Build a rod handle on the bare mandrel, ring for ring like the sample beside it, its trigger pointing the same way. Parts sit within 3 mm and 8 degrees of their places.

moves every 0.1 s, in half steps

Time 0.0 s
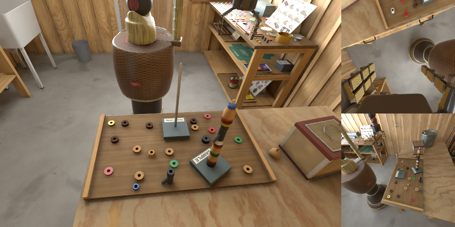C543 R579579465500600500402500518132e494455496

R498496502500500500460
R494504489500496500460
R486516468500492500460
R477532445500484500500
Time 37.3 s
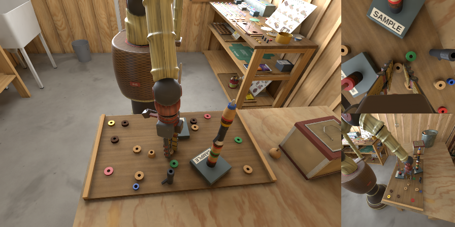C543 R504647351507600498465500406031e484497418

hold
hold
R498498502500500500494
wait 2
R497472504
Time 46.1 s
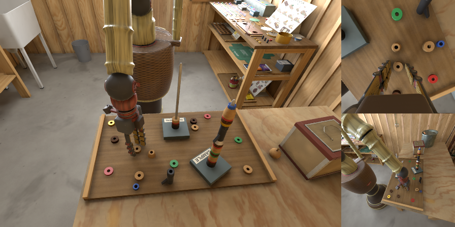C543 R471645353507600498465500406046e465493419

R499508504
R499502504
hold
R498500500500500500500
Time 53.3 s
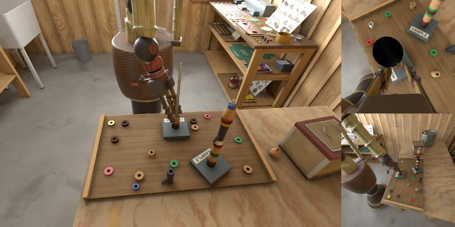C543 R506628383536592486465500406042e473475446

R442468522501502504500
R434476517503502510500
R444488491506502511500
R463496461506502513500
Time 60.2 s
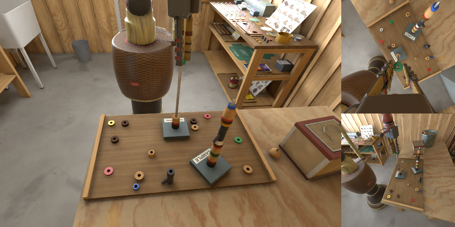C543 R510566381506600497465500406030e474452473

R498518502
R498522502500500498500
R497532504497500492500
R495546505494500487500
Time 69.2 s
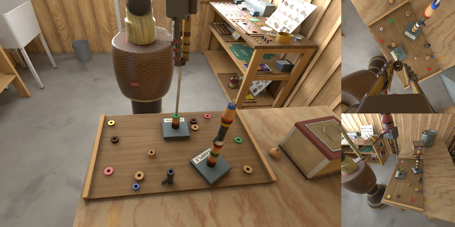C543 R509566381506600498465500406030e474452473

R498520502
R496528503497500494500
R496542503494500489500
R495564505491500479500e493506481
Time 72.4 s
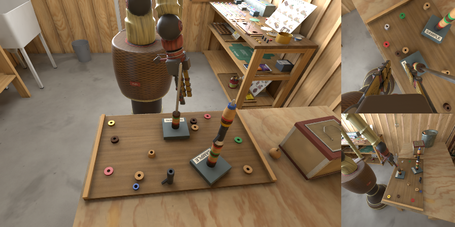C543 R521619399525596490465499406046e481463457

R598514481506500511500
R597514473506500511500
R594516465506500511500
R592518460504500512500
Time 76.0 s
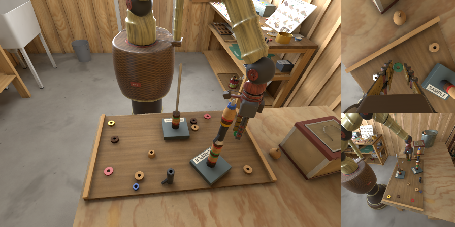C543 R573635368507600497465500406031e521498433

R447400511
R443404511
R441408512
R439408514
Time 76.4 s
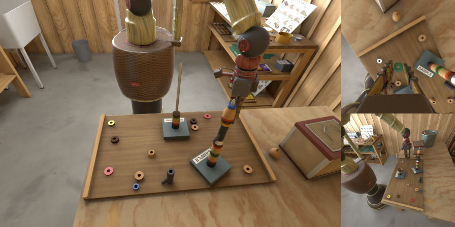C543 R561615371507600497465500406031e510482440

R438408516
R436410516
R434410517
R432412517
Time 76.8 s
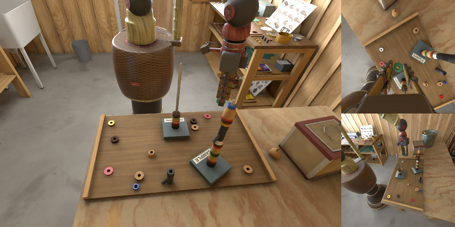C543 R547596374507600497465499406031e498468449

R432414517
R429414515
R429414515
R427416516
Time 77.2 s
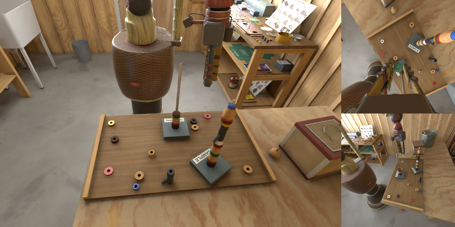C543 R532579377507600497465500406031e487458460

R427416516
R427416516
R429418513
R435426513
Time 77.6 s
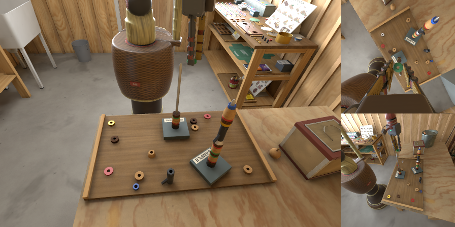C543 R517561380507600497465499406031e477452471

R451444508
R467462506
R480478503
R490486503500500500500
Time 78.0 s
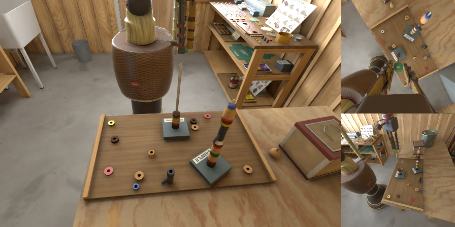C543 R511555381506600497465500406031e473449476

hold
R497494504
hold
hold
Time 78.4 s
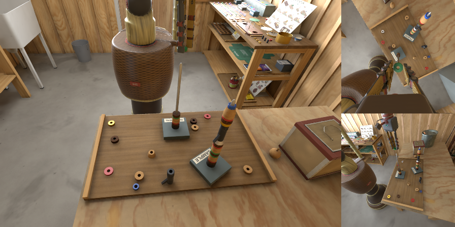C543 R510554381506600497465500406031e473449476

R496520503
R496540503
R499544504
R498532502
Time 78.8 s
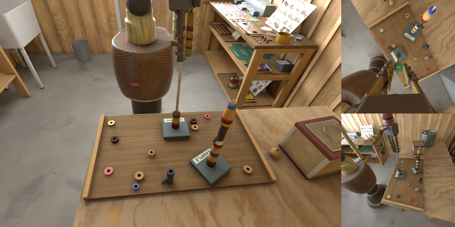C543 R510562381506600498465500406031e474450474

R497526504
R497520504
R498516502
R498518502
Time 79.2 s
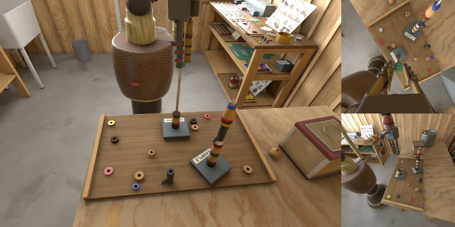C543 R510567381507600497465500406031e474451472

R499528504499500496500
R497540504497500490500e500502482
R495558505493500481500e493502481
R495576505490500471500e489508475
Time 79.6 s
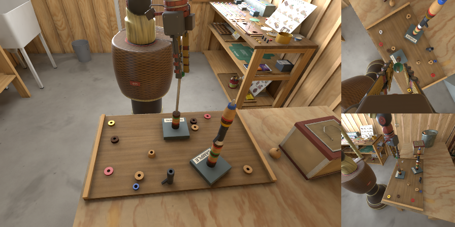C543 R510579381517598494465501406031e474451469

R495590505488500467500e487518465
R495594505488500469500e488524453
R495594505489500477500e494530442
R497592504492502487500e502538435
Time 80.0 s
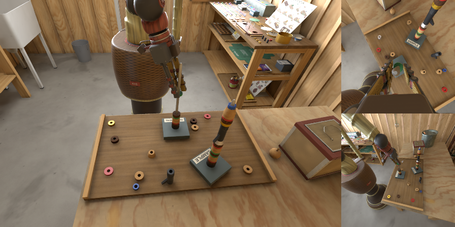C543 R509600381535593487465500406031e471456460

R499592504497502494500e507542430
R499588504e511546430
R499570504
R499550504
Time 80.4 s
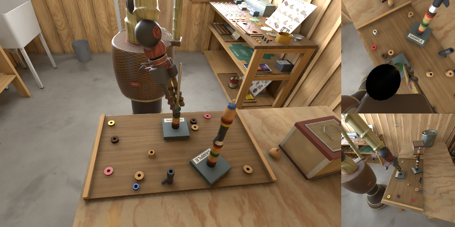C543 R509618381536592487465500407031e473465448

R499530504
R499518504498500498511
hold
R498500502
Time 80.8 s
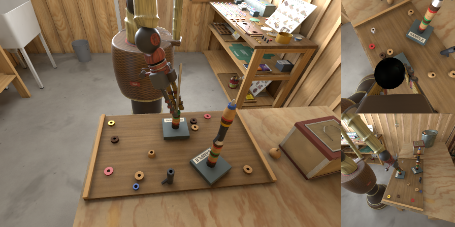C543 R509621382537592486464500407032e474468445

hold
hold
hold
hold
hold
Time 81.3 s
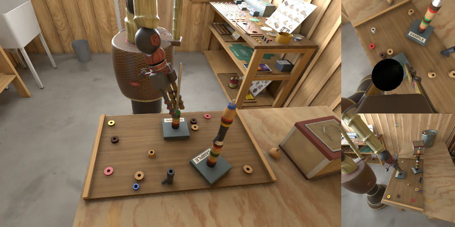C543 R509621381537592486464500407042e474468445

R481482511500500500504
R460470517
R438470522503500504500
R430480517503502508500
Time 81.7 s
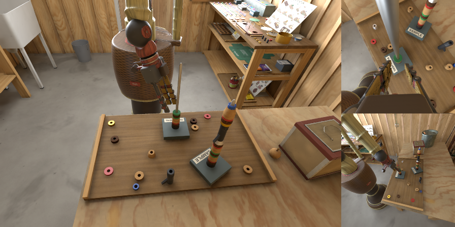C543 R499617385535593487464500407042e469464449

R432496491504508512500
R440512459506514513500
R452522430508520515500
R460526412509524519500
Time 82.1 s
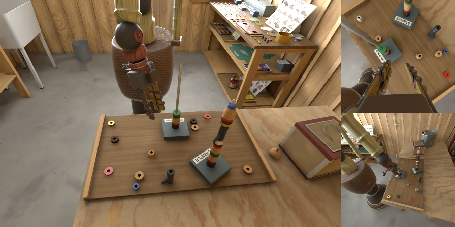C543 R487620374525596488454501411046e466466444

R468526407511526519500
R473524405511528519500
R475526404508528517500
R479526404508528515500
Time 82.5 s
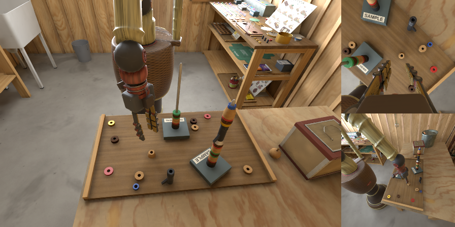C543 R482626353510599493437501423046e469476429

R481528404506526511500
R481528404503524508500
R482530412501520504500
R485528419498516502500
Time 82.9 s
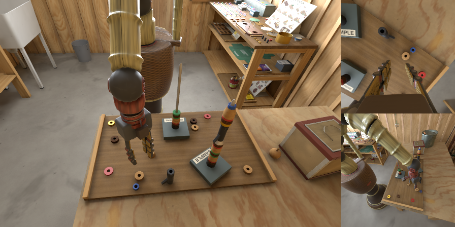C543 R478633333504600496425501434046e469491416

R490520441498510500500
R493512463
R496506482
R499502494
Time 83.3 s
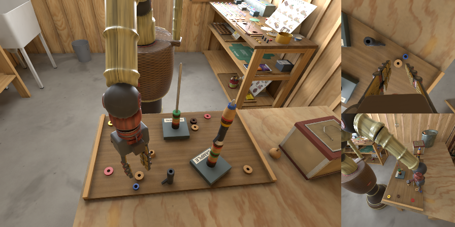C543 R477636325504600495423500437046e469500410

R500500498
hold
hold
hold
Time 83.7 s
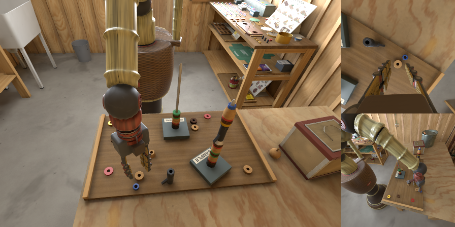C543 R477637324504600495423500436046e469500410

R499512506
R499528506
R499536506
R498532502
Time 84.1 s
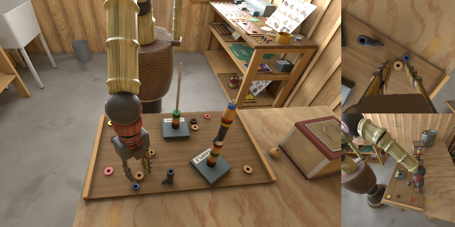C543 R477643325504600495423500436046e469503408

R498526502
R498516502498500500481
R498506502
hold
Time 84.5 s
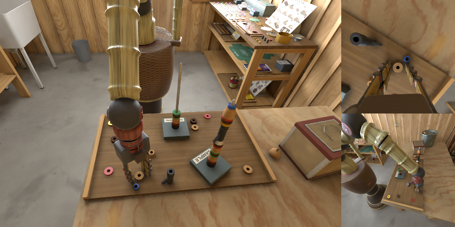C543 R477647325504600494423500436044e469506407

R499500504
R498500502
R498500500500500500500
hold
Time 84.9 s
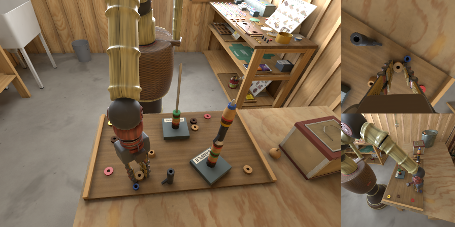C543 R477647325504600495423500437031e469506407

hold
R498500502500500500495
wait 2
R501474508
R506446515
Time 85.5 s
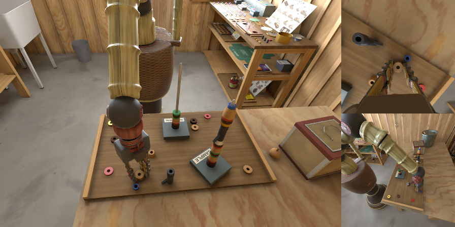C543 R477644326504600495423500437030e469505407

R513414522
R519402534
R521396538500496500500
R522398542502490500500
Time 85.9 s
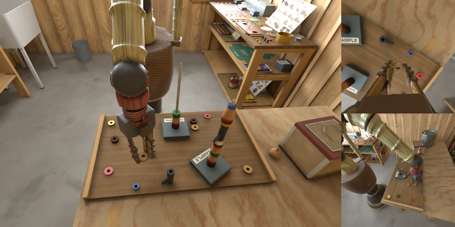C543 R482624332504600493424499435030e471490417

R524400541502486500500
R524402541502486500500
R524402545502484500500
R524400547502480500500
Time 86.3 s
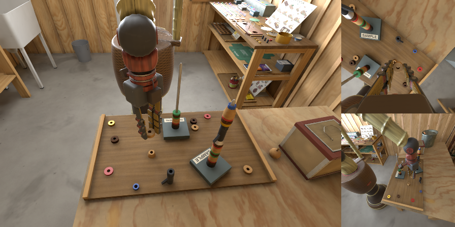C543 R487603341505600494432499427030e472475430

R527402549502478500500
R527404551502480500500
R529406553502480500500
R530408557502478500500
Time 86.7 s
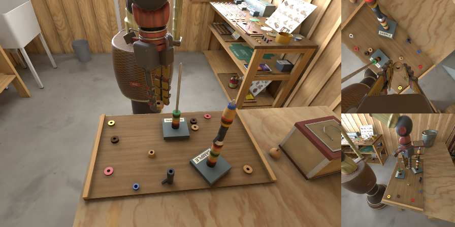C543 R494583352505600495444499417030e473464445

R532412560502478500500
R534414562502480500500
R535418568502480500500
R538424572502482498500
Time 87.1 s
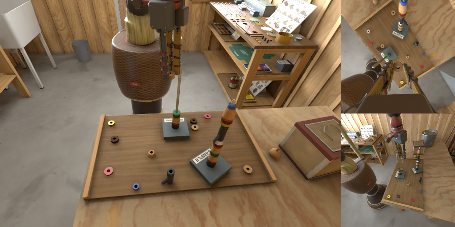C543 R501566366506600496457499410030e474455460

R540434573502486498500
R539442569502488500500
R529458555502490500500
R519474538
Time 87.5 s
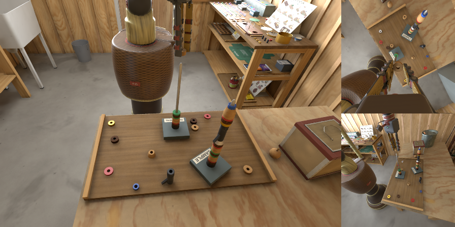C543 R509556379506600497465499406030e473449474

R511486521
R506490511
R501494508
hold
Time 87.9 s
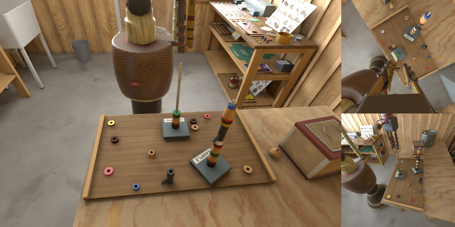C543 R510554381507600497465500406030e473449476

hold
hold
R495520505
R491542505
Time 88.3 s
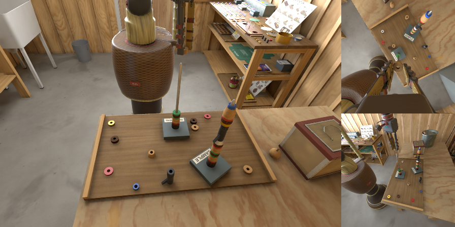C543 R510558381507600498465500406030e473449476

R493546505
R496534503
R498526502
R499522504
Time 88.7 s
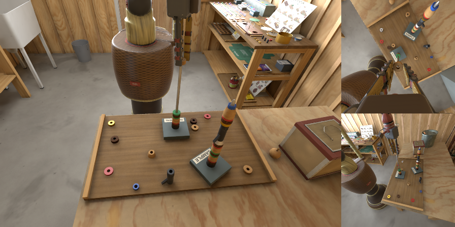C543 R509566381507600497465500406030e474450473

R497520504
R497522504500500498500
R496538503497500490500
R496556503494500483500
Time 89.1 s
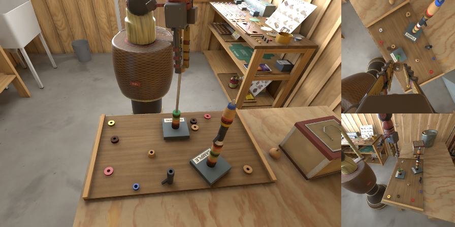C543 R509574381511599496465500406030e474451471

R495578505490500473500
R495592505488500467500
R497602506488500467500
R497606504488500473500
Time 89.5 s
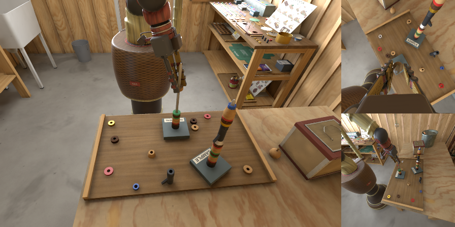C543 R508594381533594489465501406031e471455464

R497608504492500485500
R499602504
R499582504
R499560504
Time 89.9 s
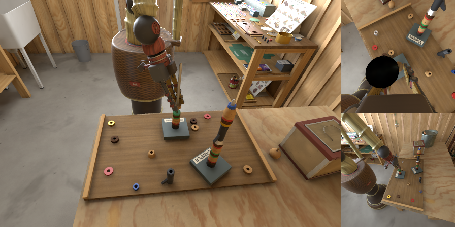C543 R508615381537592487465501406031e472464451

R499538504
R498522502498500500511
R498508502500500500500
hold
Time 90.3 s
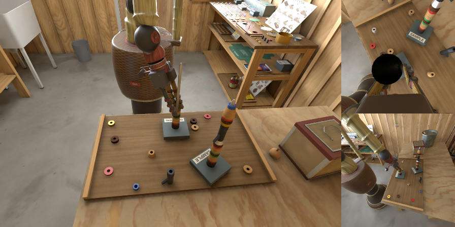C543 R508620382536592486465500406030e473468447

hold
hold
hold
hold
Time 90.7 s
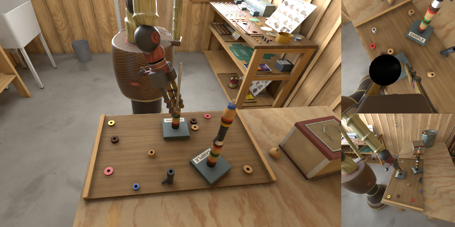C543 R508620382536592487465500406042e473468447

hold
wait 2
R478484513500502500504
R454468522500508500500
R440456534500520500500
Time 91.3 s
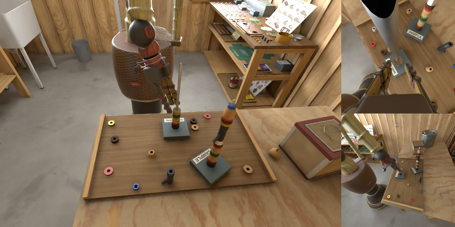C543 R502616384536592485461500408042e470465450

R439452544500530502500
R453450544503536506500
R471450542505538507500
R491454539505538507500
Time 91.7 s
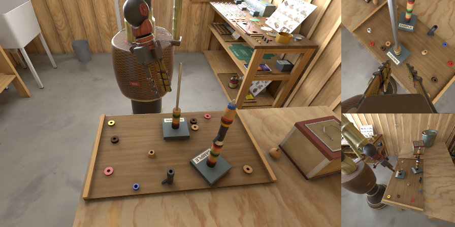C543 R493605394528593478438500422046e467456466

R507454537505538505500
R520460532507536505500
R529466524507532505500
R538476515507532505500
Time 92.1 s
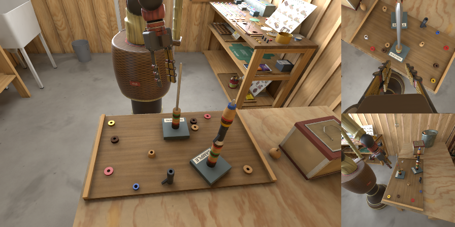C543 R499598399518595475420500441046e469449477

R544484510507534505500
R545490506506536503500
R547496502506536503500
R546504496508538503500
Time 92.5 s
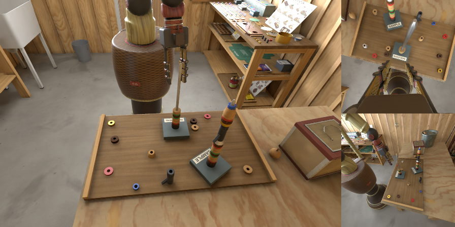C543 R509597400508597477407499464046e475449478

R545512492508538501500
R543518488508538501500
R539524489508538501500
R537528487506538499500
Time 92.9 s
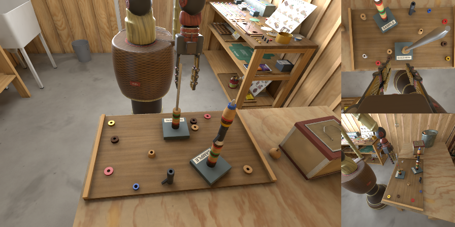C543 R519602397501598482400499492046e484453469

R532530486506538499500
R528532484508536499500
R528536480508536497500
R524540481506538497500
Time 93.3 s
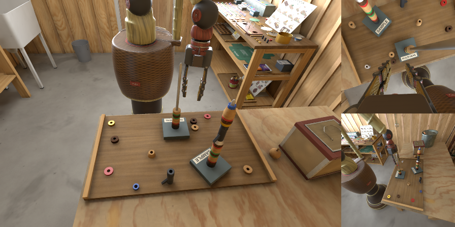C543 R526610392497599488402499520046e492459459

R522544481506538497500
R520548481506536497500
R517552480504536497500
R514558480504536497500
